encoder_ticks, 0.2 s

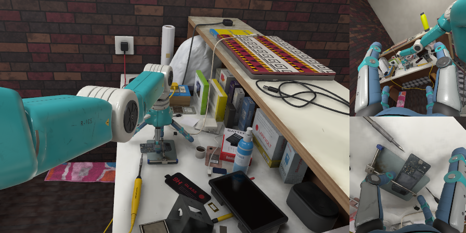R joints 56 31 23 26 2 -87 -11, 566 -531 21, -1 -6 -100, 98 -21 1, 67, tips 0 -41 123, 96 0 108, 0 40 123, -96 0 108. L joints 35 41 -13 135 -83 50 -86, 339 61 396, 8 -99 -7, -95 -10 31, 126, tips 0 73 123, 73 0 123, 0 -73 123, -73 0 123. Torso joints 432. Camera -131 -443 528, 85 -16 -51, -14 -99 7
2685,2396,2305,2347,2066,1061,1921,67,0,-41,123,96,0,108,0,40,123,-96,0,108,2451,2519,1897,3587,1105,2616,1069,126,0,73,123,73,0,123,0,-73,123,-73,0,123,432

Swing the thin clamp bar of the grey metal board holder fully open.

2685,2396,2305,2343,2066,1064,1921,68,0,-40,123,97,0,109,0,41,123,-97,0,109,2451,2519,1897,3587,1105,2616,1070,126,0,73,123,73,0,123,0,-73,123,-73,0,123,432
